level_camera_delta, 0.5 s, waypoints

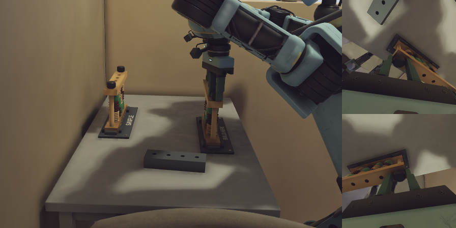R 147 329 1442, 0 100 0, 5 0 100, 37. L 143 329 1199, 0 100 0, -38 0 93, 36. Base. Camera 504, 1 31 95, 100 -3 0

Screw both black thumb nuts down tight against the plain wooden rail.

R500500500500515500480 L500500500500512500481 B500500500
